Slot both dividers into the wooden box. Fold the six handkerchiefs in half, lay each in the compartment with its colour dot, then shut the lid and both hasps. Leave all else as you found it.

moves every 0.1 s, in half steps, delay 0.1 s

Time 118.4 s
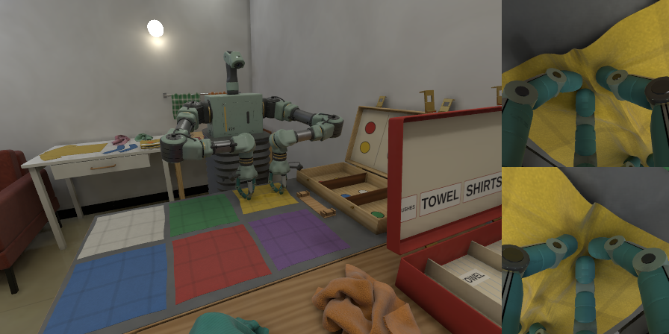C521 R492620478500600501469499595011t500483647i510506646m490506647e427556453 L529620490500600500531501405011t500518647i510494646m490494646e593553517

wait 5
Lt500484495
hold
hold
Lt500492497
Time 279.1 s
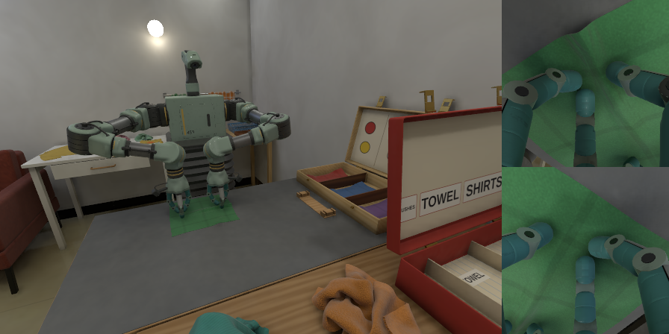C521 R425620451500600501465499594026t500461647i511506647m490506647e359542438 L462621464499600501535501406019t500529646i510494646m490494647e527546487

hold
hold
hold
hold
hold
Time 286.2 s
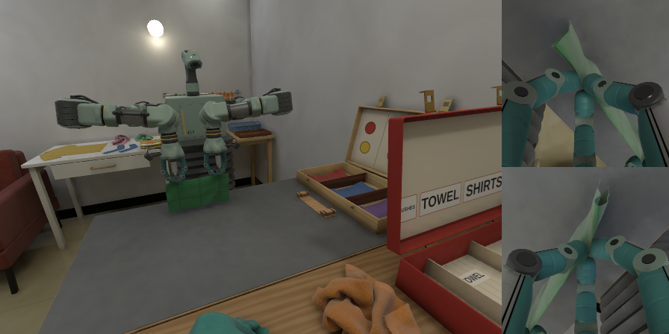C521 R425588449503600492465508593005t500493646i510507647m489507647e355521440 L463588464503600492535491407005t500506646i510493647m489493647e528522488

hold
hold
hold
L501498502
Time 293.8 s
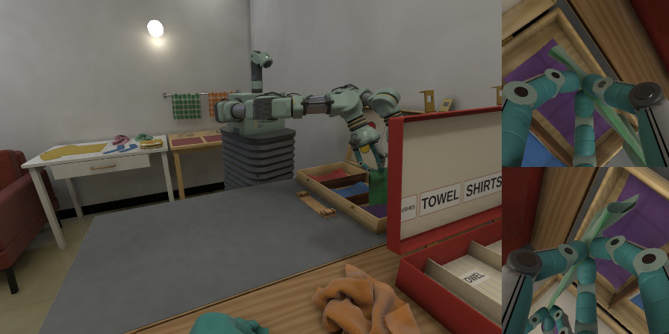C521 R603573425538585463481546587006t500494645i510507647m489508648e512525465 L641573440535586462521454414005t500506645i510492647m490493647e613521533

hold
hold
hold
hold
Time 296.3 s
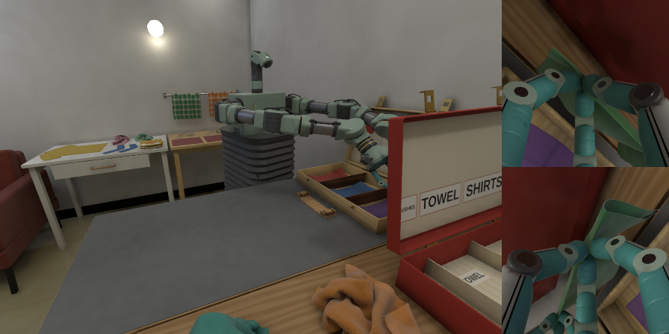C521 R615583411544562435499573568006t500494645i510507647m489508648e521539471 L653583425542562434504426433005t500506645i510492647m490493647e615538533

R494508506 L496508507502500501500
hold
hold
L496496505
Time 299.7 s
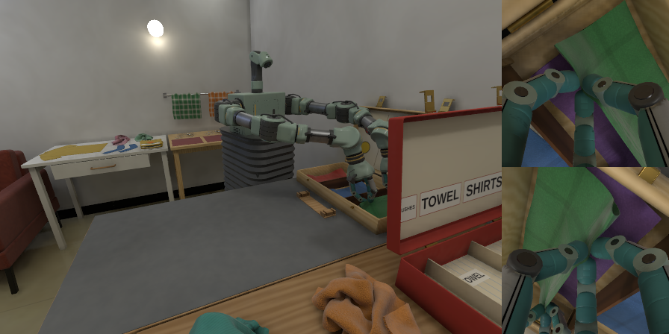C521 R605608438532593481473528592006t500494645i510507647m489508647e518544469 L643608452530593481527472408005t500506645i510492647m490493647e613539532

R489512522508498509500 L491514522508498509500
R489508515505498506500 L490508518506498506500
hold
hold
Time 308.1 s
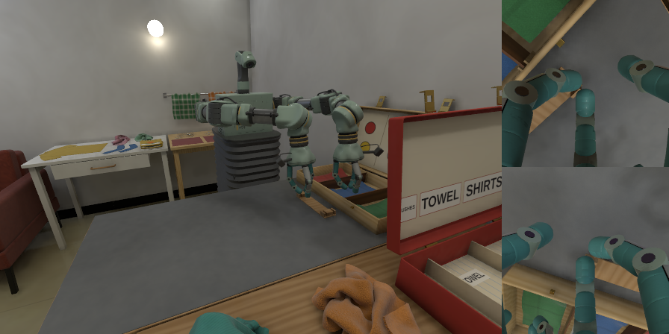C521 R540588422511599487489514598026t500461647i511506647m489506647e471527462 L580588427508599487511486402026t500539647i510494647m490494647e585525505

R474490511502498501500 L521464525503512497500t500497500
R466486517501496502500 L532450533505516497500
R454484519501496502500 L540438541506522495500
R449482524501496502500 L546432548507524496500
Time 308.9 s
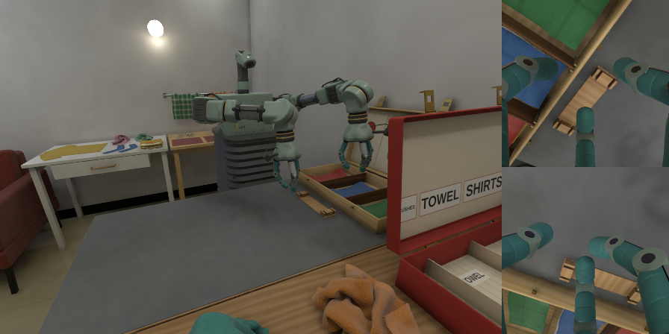C521 R527584428509599489485512598026t500461647i511506647m489506647e454523458 L593571439510599492488493401054t500535647i530483647m470483647e596511516

R440486525504496501500 L554434554510528495500
R439486527503494503500 L556434557510528495500
R437486527503494503500 L556436557510530495500
R437486527503494503500 L558438557510530495500
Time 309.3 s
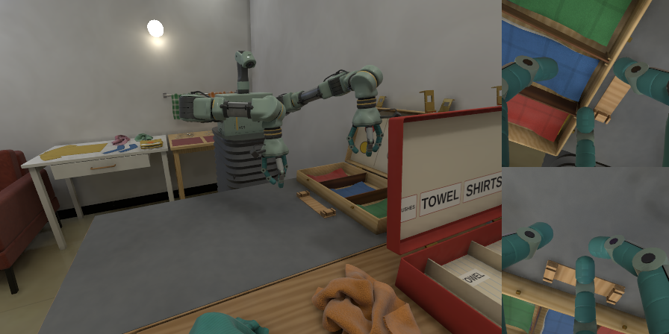C521 R518582431508599491482511598026t500461647i511506647m489506647e445521458 L602561447511599495474498404054t500535647i530483647m470483647e600505521

R435486526503494503500 L557438559510530495500
R435488526503494503500 L559440560510530495500
R435488526503494503500 L561440561510530495500
R435488528503494503500 L561442561511530493500
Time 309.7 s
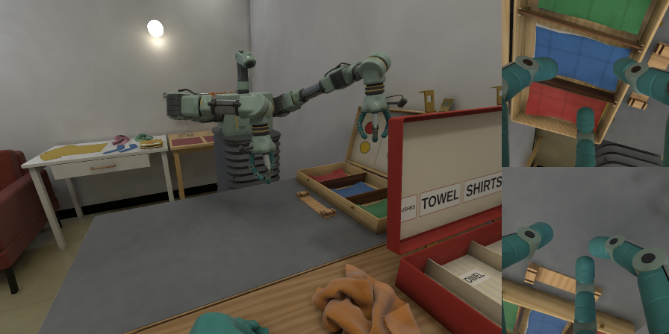C521 R506580436507600493478509597026t500461647i511506647m489506647e432519458 L614550458514599498455505411054t500535647i530483647m470483647e604497531

R435488528503494503500 L561444561511530493500
R433490528503494503500 L560448562511532493500
R431490527505496504500 L562450563510532495500
R430490529505494504500 L564454564510532495500
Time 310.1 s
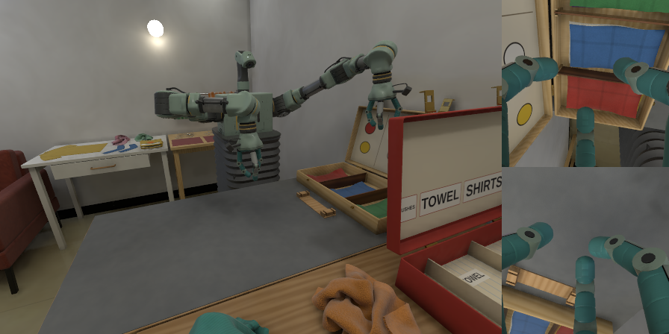C521 R496579440505600494475507597026t500461647i511506647m489506647e424518459 L624541467517598501441511420054t500535647i530483647m470483647e606492537

R430492529503494503500 L566456564510532495500
R430494531503494503500 L565458566511532493500e517492534
R428494530503494505500 L567458567511534493500e517494534
R426494530503494505500 L567462567511534493500e519500535
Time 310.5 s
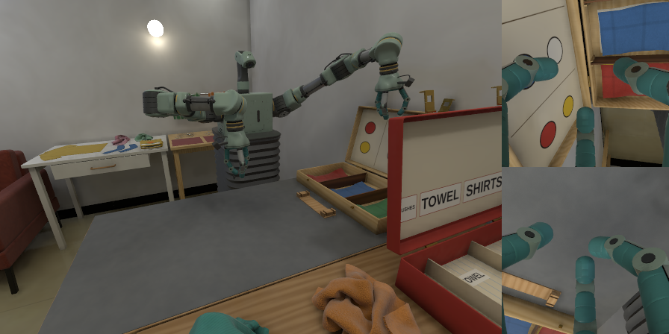C521 R484578445504600496471505596026t500461647i511506647m489506647e413517462 L636534477521598503428517433054t500535647i530483647m470483647e609488544

R426494530503494503500 L569466567511534493500e519500535
R426494530503494503500 L567474569512534493500e521506534
R432494529505494504500 L562478563510532495500e520510531
R439494527503494503500 L556486557510530495500
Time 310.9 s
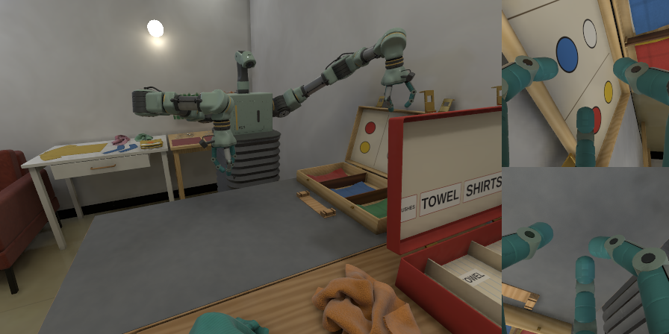C521 R470577451502600498468502595026t500461647i511506647m489506647e399516468 L649528490526596505415525453054t500535647i530483647m470483647e614488554

R452496521503496503500 L545490545507522496500
R464496514 L532494533506516495500
hold
R493498504 L506496508
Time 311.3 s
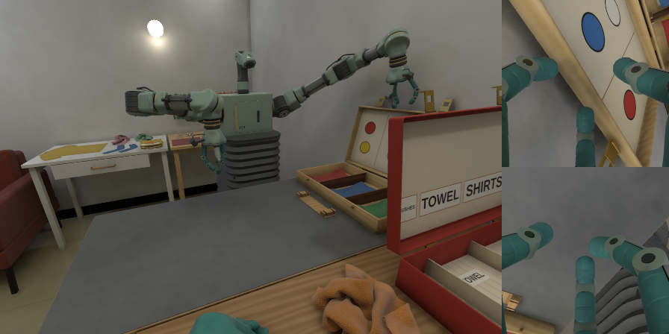C521 R462577454500600500465500594026t500461647i511506647m489506647e393517471 L657527497529596505411529466054t500535647i530483647m470483647e616489558

hold
hold
L497498503
hold
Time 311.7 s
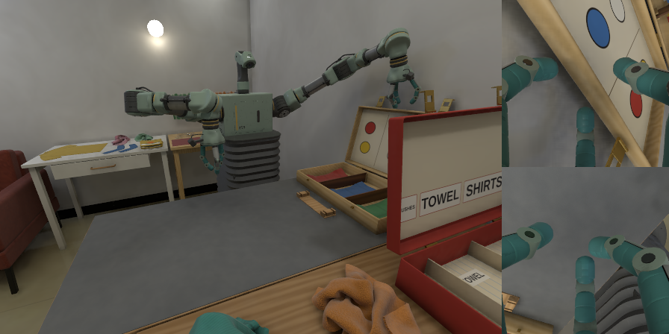C521 R462577454500600500465500594026t500461647i511506647m489506647e393517471 L658527498529596505410529466054t500535647i530483647m470483647e616489558

hold
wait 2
R498498499 L498496501
hold
hold
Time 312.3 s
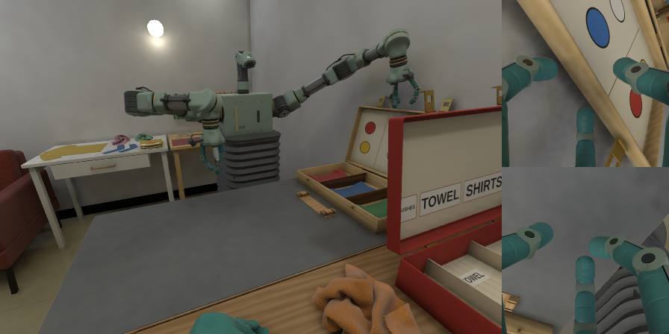C521 R462577454500600500465500594026t500461647i511506647m489506647e393517471 L658527498529596505410529466054t500535647i530483647m470483647e616489559

L498498501
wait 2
L499498502t500506500i505497500m495497500
L503500503
L506506506
L512510508
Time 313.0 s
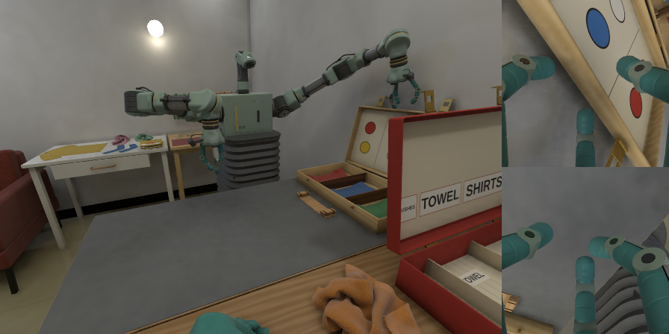C521 R462577454500600500465500594026t500461647i511506647m489506647e393517471 L658527497529596505410529466063t500540647i534480647m466480647e616489558

L514514509
L516516509
L516520509
L515522511
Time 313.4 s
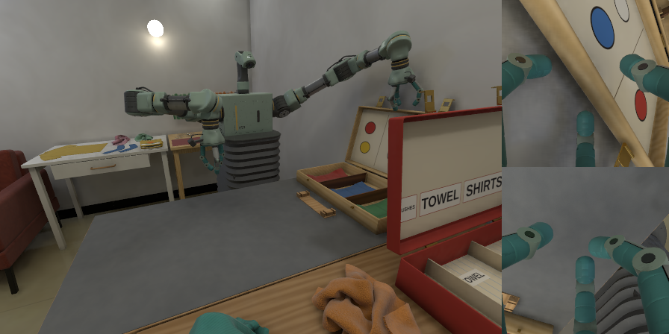C521 R462577454500600500465500594026t500461647i511506647m489506647e393517471 L660529498529596505410529466065t500541647i535480647m465480647e617491559

L512524508
L508524507
L505524506
L501520504
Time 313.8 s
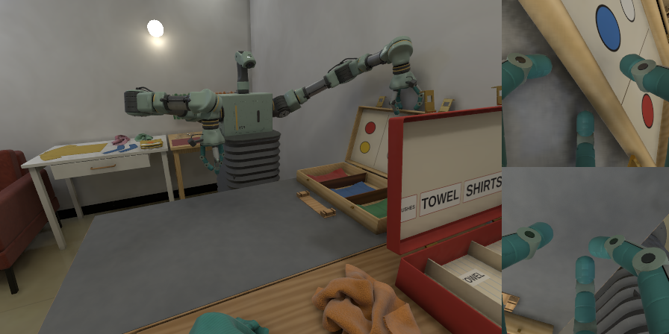C521 R462577454500600500465500594026t500461647i511506647m489506647e393517471 L663534499529596505410529466065t500541647i535480647m465480647e619493560

L499516502
L496510501
hold
hold
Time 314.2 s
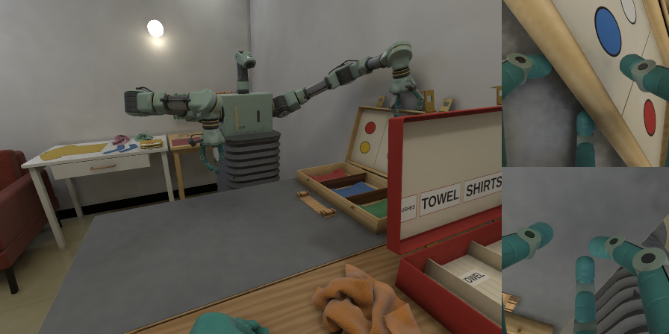C521 R462577454500600500465500594026t500461647i511506647m489506647e393517471 L664537500529596505410529466065t500541647i535480647m465480647e620495561

hold
L493496502
L488496498
L478494495
L469492491
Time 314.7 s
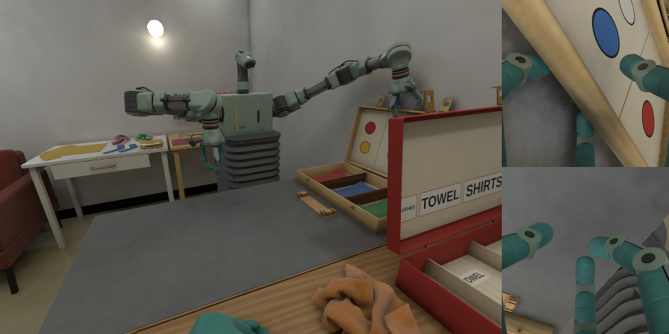C521 R462577454500600500465500594026t500461647i511506647m489506647e393517471 L663537499529596505411529466065t500541647i535479647m465480647e620495561

L458492487
L452492485
L450492485
L450492485
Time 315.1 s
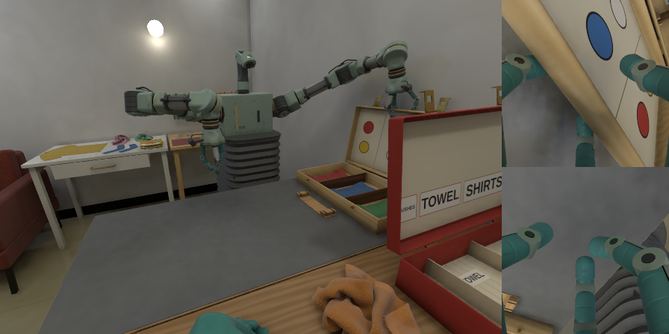C521 R462577454500600500465500594026t500461647i511506647m489506647e393517471 L657537497529596505411529466066t500541647i535479647m465480647e620494561

L451494483i501502500
L449494482
L449496482
L450496485
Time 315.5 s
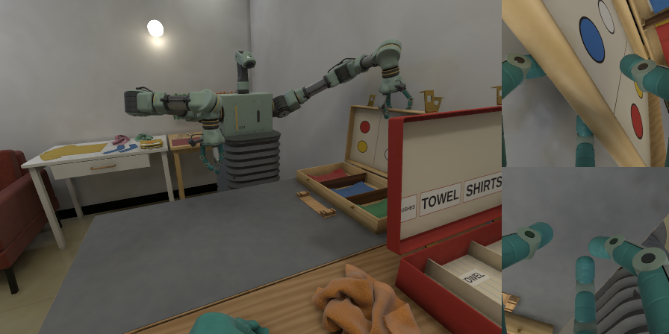C521 R462577454500600500465500594026t500461647i511506647m489506647e393517471 L648536494529595505411529466066t500541647i536479647m465479647e618492559

L450498485501502496500
L452500485502502494500
L454500486500502494500
L460502488500500494500
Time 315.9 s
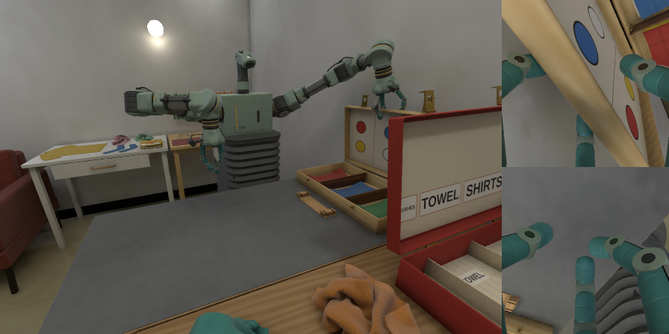C521 R462577454500600500465500594026t500461647i511506647m489506647e393517471 L641536491531595505411531467066t500541647i536480647m465480647e617491558

L467502492
L476500495501500496500
Li499501500
L494498500i499501499
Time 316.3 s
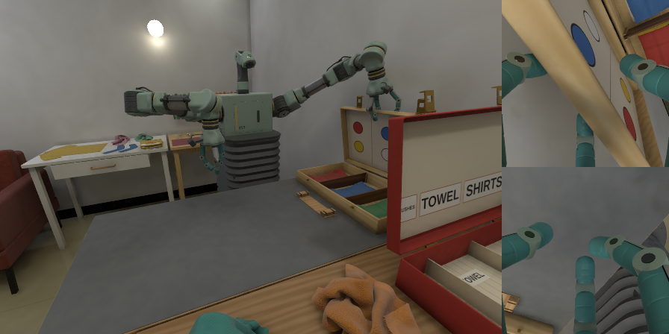C521 R462577454500600500465500594026t500461647i511506647m489506647e393517471 L635537489534594505412534467066t500541647i536480647m465480647e616490556

hold
R499498502
hold
L498498501
L492500500
L484502497499500496500i500500501
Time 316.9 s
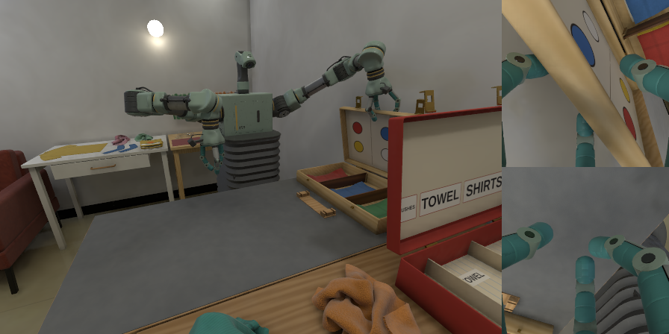C521 R462577454500600500465500594026t500461647i511506647m489506647e393517471 L634537489534594506412534467065t500541647i535480646m465480647e616490556

L469506493500502492500
L458510487501502490500
L445518481504502489500e488504463
L439522479504500487500e484506455
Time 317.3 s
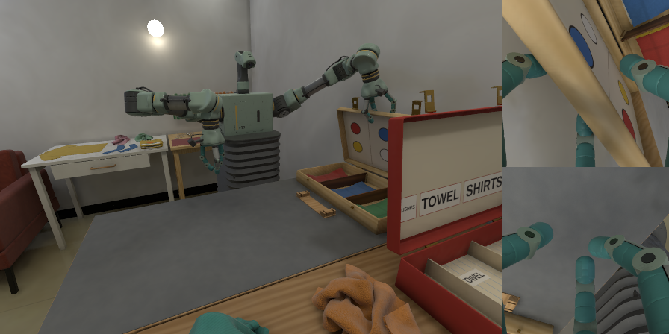C521 R462577454500600500465500594026t500461647i511506647m489506647e393517471 L628539487539592506414539468066t500541647i536479647m465480647e614490553

L436526478503500484500
L438528479503500482500
L438530479503502482500
L437534481505502483500
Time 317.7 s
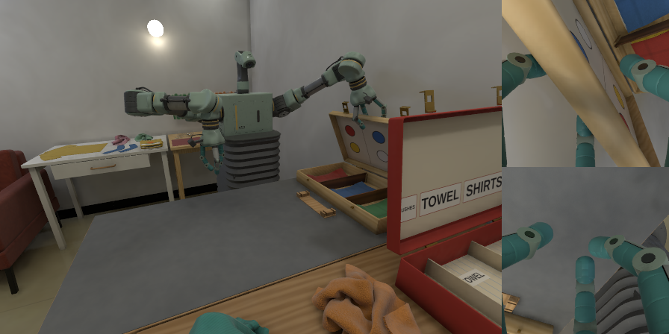C521 R462577454500600500465500594026t500461647i511506647m489506647e394517471 L619543483547588508417547469066t500541647i536480647m465480647e612490548

L439538481503502484500
L441540482503502484500
L445542483503502482500
L447544482503502482500
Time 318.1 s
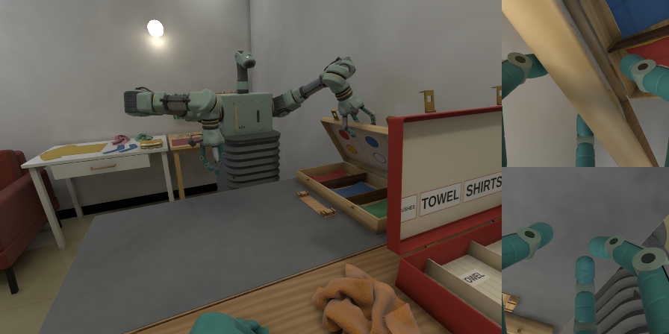C521 R462577454500600500465500594026t500461647i511506647m489506647e393517471 L608551479557582509423557471066t500541647i536480647m465480647e605491536

L448546484504502480500
L448548484504502480500
L450550485504504480500t500499500
L452554485504502480500
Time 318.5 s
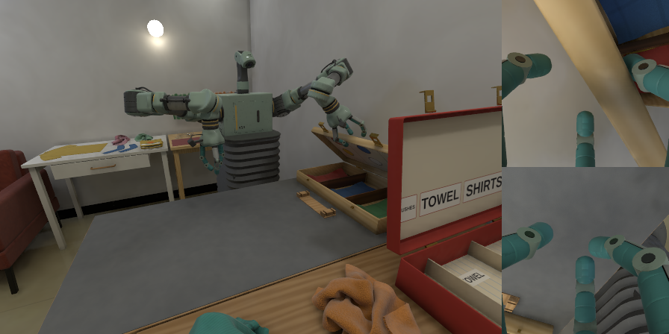C521 R462577454500600500465500594026t500461647i511506647m489506647e393517471 L600558476565575510429565473066t500542647i536480647m465480647e600493528

L457556485504502480500
L458558487506502481500
L460558488506502479500e446548437
L462558488506502479500e444550439
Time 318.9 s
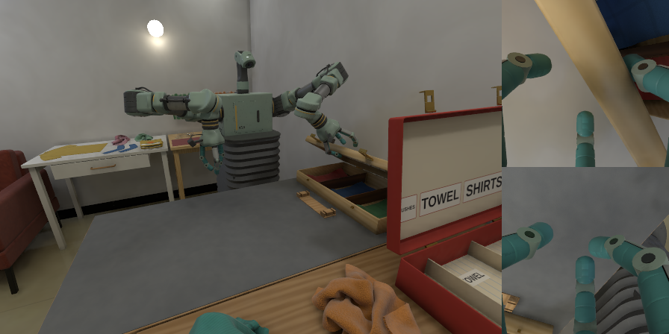C521 R462577454500600500465500594026t500461647i511506647m489506647e393517471 L592568473574566511437574477066t500541647i536480647m465480647e591498517

L466562489506502479500
L469564491506502481500
L471566493506502481500
L473566494505502483500
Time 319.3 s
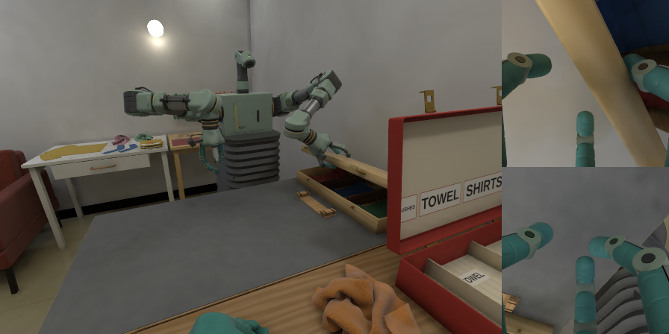C521 R462577454500600500465500594026t500461647i511506647m489506647e393517471 L586580471583555513448583481066t500541647i536480647m465480647e578508505

L478560495505502483500
L482554497504502487500t500498499
L488540498503502490500
L492528500502500494500
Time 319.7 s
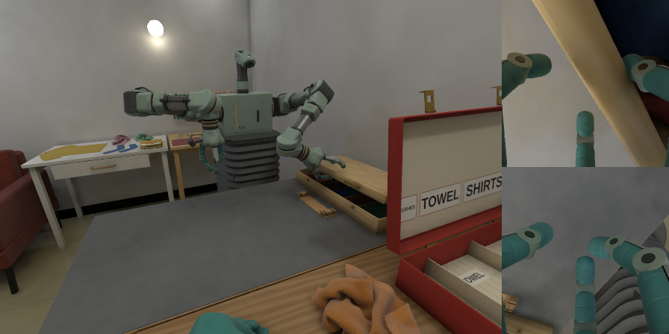C521 R462577454500600500465500594026t500461647i511506647m489506647e393517471 L583589470587547514455588484065t500541646i536480647m465480647e571515501

L498514501501500496500
hold
L501500502
hold
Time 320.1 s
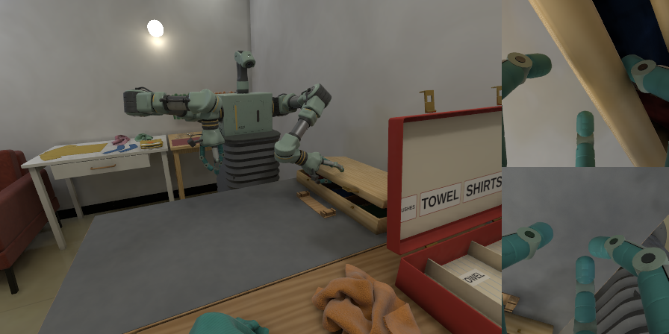C521 R462577454500600500465500594026t500461647i511506647m489506647e393516471 L582592470588545515458589484065t500540646i536480647m465480647e568519499

hold
Lt500500501
hold
L503498503
Lt500499500
hold
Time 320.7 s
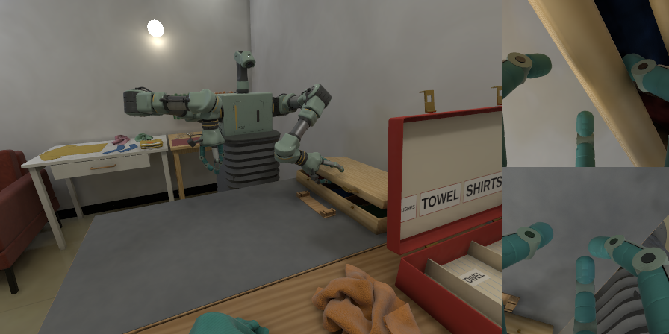C521 R462577454500600500465500594026t500461647i511506647m489506647e393516471 L582592469588545514457589484066t500542647i536480647m465480647e568519499

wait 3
L501500502
L501504502t500498499
L499508502
L498510501
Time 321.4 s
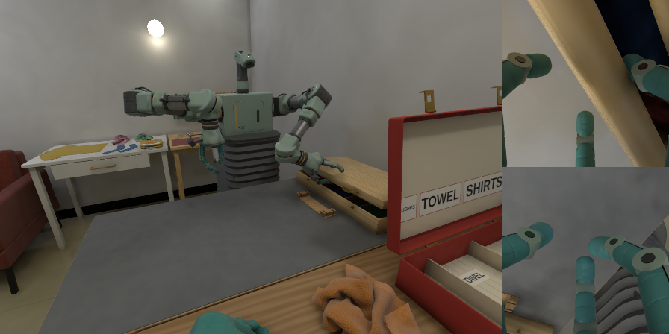C521 R462577454500600500465500594026t500461647i511506647m489506647e394517471 L582593469588545514457589484065t500541647i536480647m465480647e568520499

L496510501
L494510500
L492510500
L492508500
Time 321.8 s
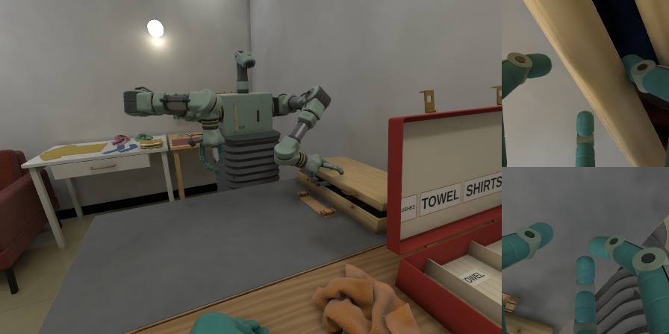C521 R462577454500600500465500594026t500461647i511506647m489506647e393517471 L582595469588545514458589484065t500540646i536480647m465480647e567522498

L490506499
L488504498t500500501
L486502498t500500501
L486500498t500499500
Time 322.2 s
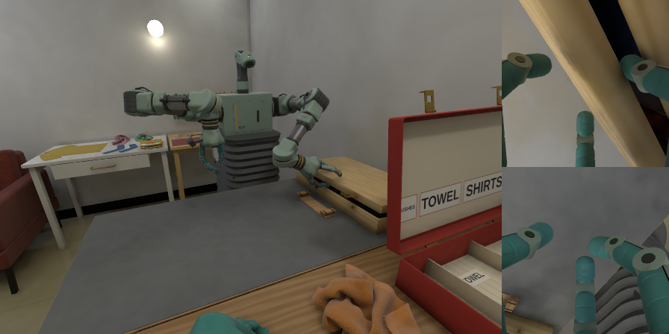C521 R462577454500600500465500594026t500461647i511506647m489506647e393517471 L580597469588545514458589484065t500541647i536480647m465480647e566523497

L487500496t500499499
L489504496
L490506499
L492508500e495522496
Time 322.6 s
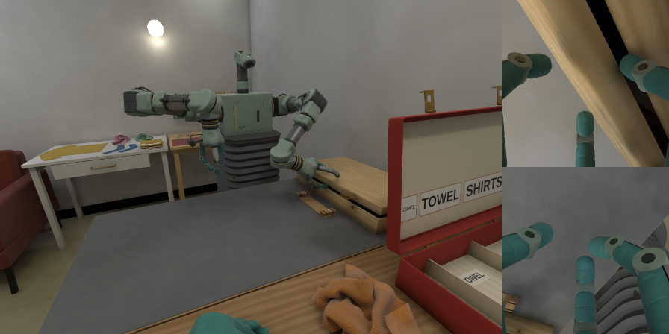C521 R462577454500600500465500594026t500461647i511506647m489506647e393516471 L577597467588545514457589484066t500542646i536480647m465480647e563525497

L492508500e493522496
L490508499
L488504498
L486500498
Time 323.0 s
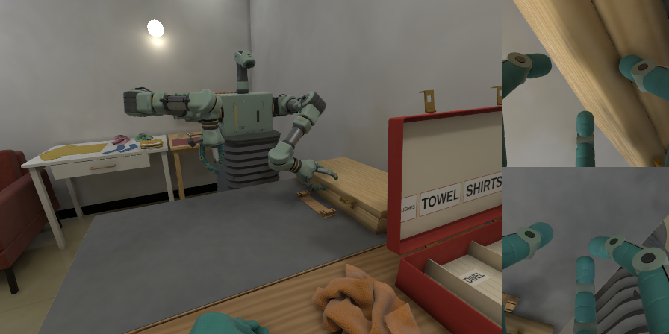C521 R462577454500600500465500594026t500461647i511506647m489506647e394517471 L576599467588545514457589484065t500541646i536480647m465480647e562527496

L486498498
L488496498
L490494499
L494494498
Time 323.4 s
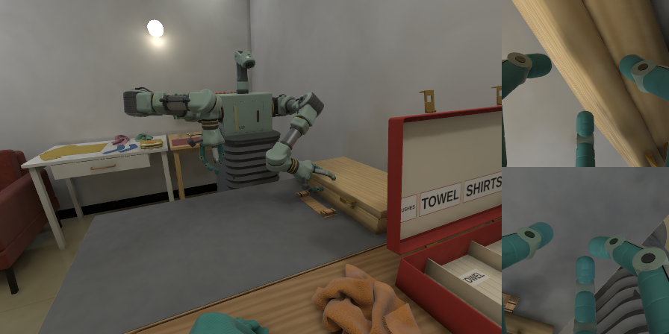C521 R462577454500600500465500594026t500461647i511506647m489506647e394517471 L573599466588545514457589484065t500541646i536480647m465480647e560527496

L496494499
hold
hold
hold
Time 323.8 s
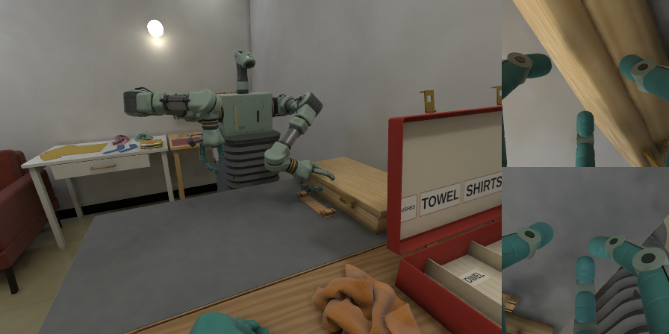C521 R462577454500600500465500594026t500461647i511506647m489506647e394517471 L572599466588545514457589484065t500541646i536480647m465480647e559527495

L499492502498500501500t500497501i496502500m504502500
L500486500496500505500t500496501i495502500m504503500
L499476496493500508500t500495500i495503500m505503500
L498470493490500512500t500494500i495503500m505503500
L497466489485498514500t500494500i495503500m505503500
